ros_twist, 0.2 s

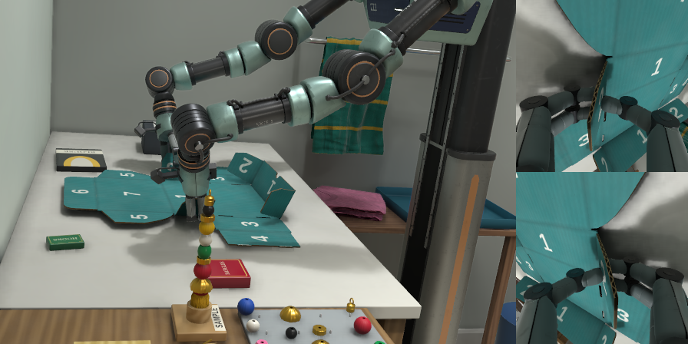R 556 -131 827, -18 50 -85, 4 -85 -52, 0, tips 0 -7 129, 12 9 130, -12 10 129. L 546 141 830, -17 -53 -83, 0 -84 54, 0, tips 0 7 129, 12 -9 130, -12 -10 129. Base. Camera 759 1385 1270, -25 -93 -27, -97 23 11

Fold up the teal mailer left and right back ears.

right_twist: {linear: {x: -0.018, y: -0.004, z: 0.009}, angular: {x: 0.04, y: -0.20, z: 0.01}}
right_gripper: {position: 0.000}
right_thumb: {thumb_x: 0.000, thumb_y: 0.000, thumb_z: 0.000}
right_index: {index_x: 0.000, index_y: 0.000, index_z: 0.000}
right_middle: {middle_x: 0.000, middle_y: 0.000, middle_z: 0.000}
left_twist: {linear: {x: -0.008, y: -0.005, z: 0.006}, angular: {x: -0.02, y: -0.21, z: -0.04}}
left_gripper: {position: 0.000}
left_thumb: {thumb_x: 0.000, thumb_y: -0.002, thumb_z: -0.007}
left_index: {index_x: 0.000, index_y: 0.000, index_z: 0.000}
left_middle: {middle_x: 0.000, middle_y: 0.000, middle_z: 0.000}
cmd_vel: {linear: {x: 0.000, y: 0.000}, angular: {z: 0.00}}
